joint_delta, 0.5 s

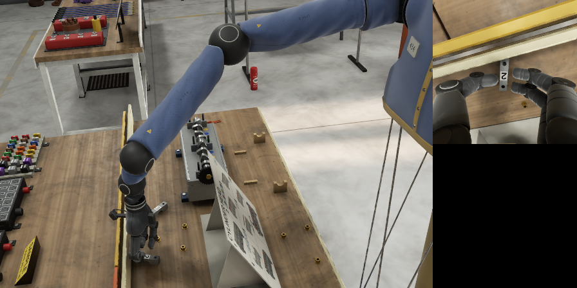R joints 85 2 -127 48 -58 19 -105, 963 -18 40, 0 0 -100, -36 -93 0, 24, tips 0 -24 158, 15 22 160, -15 22 160. Torso joints 887. Base. Camera 873 1090 1081, -12 -84 -52, -98 17 -5

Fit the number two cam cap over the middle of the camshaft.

R478497519474491486473486t500506500i500491500m500491500 B500500500
